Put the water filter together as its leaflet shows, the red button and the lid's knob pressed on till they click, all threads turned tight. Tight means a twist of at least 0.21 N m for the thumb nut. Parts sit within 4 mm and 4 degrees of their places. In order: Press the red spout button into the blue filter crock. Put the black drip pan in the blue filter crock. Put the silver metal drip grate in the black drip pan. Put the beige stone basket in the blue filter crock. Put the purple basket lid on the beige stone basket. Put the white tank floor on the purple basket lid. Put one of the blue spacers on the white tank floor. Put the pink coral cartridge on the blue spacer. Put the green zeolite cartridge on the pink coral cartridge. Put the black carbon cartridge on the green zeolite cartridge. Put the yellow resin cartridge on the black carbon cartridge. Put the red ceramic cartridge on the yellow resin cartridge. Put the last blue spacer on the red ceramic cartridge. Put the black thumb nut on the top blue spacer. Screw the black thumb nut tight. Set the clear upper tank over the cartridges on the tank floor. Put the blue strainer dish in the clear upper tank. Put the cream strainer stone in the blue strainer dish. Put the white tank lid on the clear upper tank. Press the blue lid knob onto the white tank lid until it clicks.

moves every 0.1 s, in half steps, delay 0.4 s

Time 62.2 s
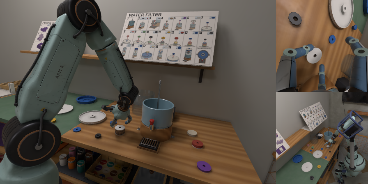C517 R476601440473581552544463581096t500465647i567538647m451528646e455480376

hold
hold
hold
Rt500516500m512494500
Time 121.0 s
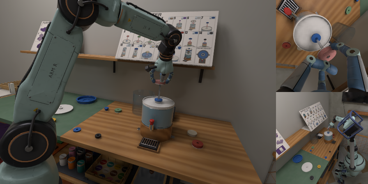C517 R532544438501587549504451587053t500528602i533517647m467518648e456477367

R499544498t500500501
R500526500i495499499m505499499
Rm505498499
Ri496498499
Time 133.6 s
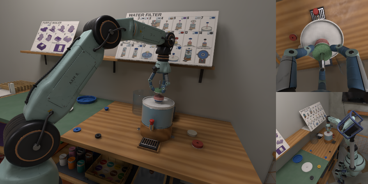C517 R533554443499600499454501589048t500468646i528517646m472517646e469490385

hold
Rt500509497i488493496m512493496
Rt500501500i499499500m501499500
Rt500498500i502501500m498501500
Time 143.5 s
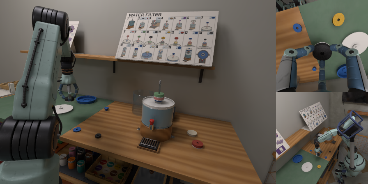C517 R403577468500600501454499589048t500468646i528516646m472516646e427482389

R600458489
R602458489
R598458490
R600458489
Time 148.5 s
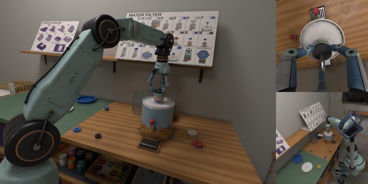C517 R533552443501600499454502589049t500468646i529516646m472516646e468490385

Rt500491500i507505500m492505500
Rt500496500
Ri501501500
hold
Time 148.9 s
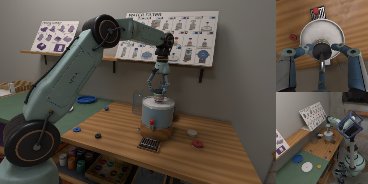C517 R533552443501600499454502589068t500458646i536521646m464521646e468490385

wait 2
R500486500
R500460500
R494448500
R484454501
R461476503
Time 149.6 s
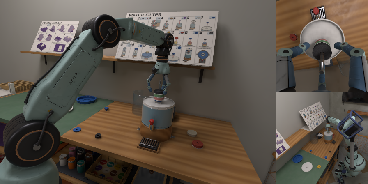C517 R533552443501600499454502589076t500454646i539523646m460523646e468490385

R429502503499500503500
R406520504
R400532504
R396540506
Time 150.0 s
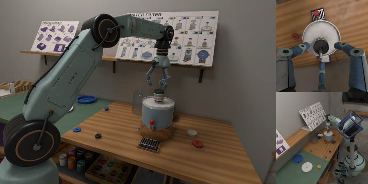C517 R530542443501600499454501589076t500454646i539523646m460523646e466488384

R396542506501502502500
R397542508
R399542507
R401542506
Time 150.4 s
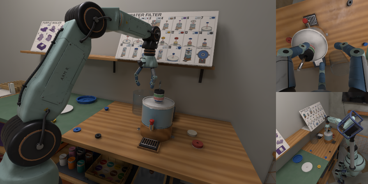C517 R510547444500600498454502589076t500454646i539523646m460523646e453480378

R398542509
R398542509
R400542511
R400542511500498500500
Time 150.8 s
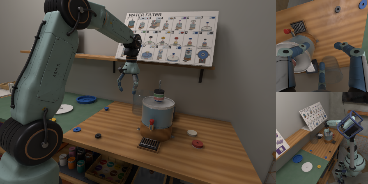C517 R487557446500600499454501589076t500454646i539523646m460523646e444476373

R398542511
R399540513
R399540513
R399540513
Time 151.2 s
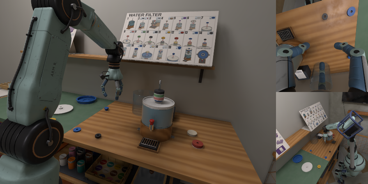C517 R465567448500600499454501589076t500454646i539523646m460523646e440474371

R397540514
R397538514
R399538513
R397538514
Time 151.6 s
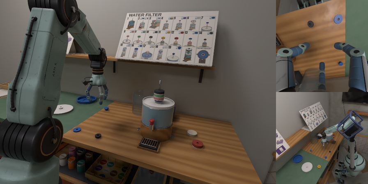C517 R442576451501600499454502589076t500454646i539523646m460523646e436475375

R398538516
R400536515
R397536514
R396536516503500501500
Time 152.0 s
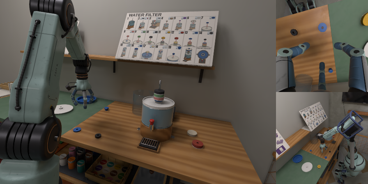C517 R419584454501600499454502589076t500454646i539523646m460523646e431478382

R398538516
R400542515
R403544514
R420548512
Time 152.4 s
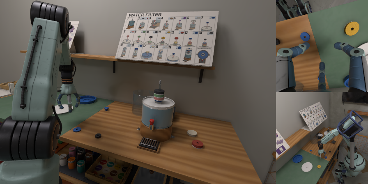C517 R396592457500600499454501589076t500454646i539523646m460523646e422484391

R446548508503498501500
R472536505
hold
hold
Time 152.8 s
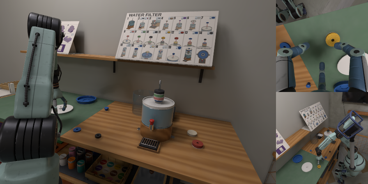C517 R374602460500600499454501589076t500454646i539523646m460523646e410492400

hold
R500500500
hold
hold
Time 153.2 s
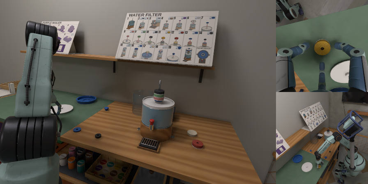C517 R369608461500600500453500588076t500454646i539523646m460523646e408495402

R500516500t500506500i495497500m505497500
R498532501t500512500i490494500m510494500
R498536501500502500500t500512500i490494500
R498530501t500512500i490494500m510494500
R500516500500500500500t500502500i498499500m502499500
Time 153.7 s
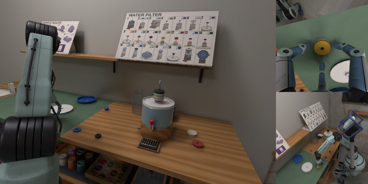C517 R369609461500600500453500588074t500455646i539523646m461523646e408496402

Rt500506498i492495498m509495498
Rt500513495i483490493m517490493
Rt500517494i478487491m522487491
Ri479488491
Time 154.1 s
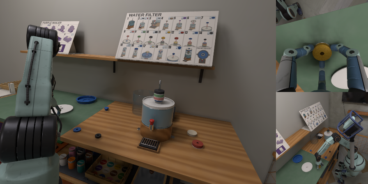C517 R368615461500600500454500589052t500467647i529517647m470518646e406498405

Rm520488492
hold
hold
R508478499
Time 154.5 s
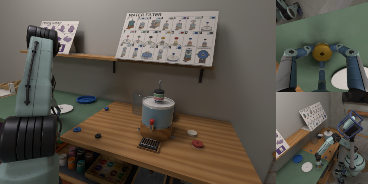C517 R368615461500600500454500589049t500468646i528516646m471517646e406498405

R521454499
R546442499
R573440496
R585444496
R590448497
R592450498
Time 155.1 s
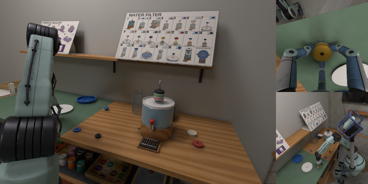C517 R372609461500600500454500589049t500468646i528516646m471517646e411493401

R594452498500500500500
R594454496
R594452496
R592452496
